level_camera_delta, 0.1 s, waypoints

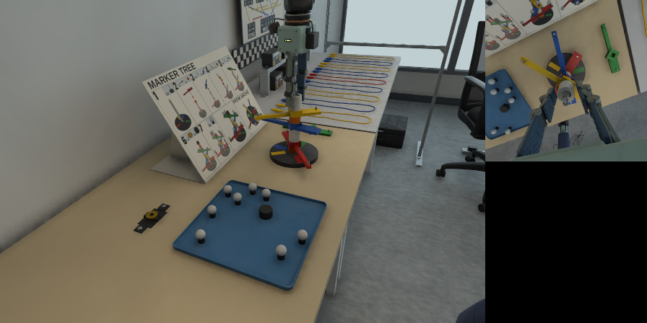R 127 306 842, 0 100 0, 58 0 82, 44. Base. Camera 491, -3 51 86, 100 5 0

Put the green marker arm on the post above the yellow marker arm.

R500499500499499500501 B500500500
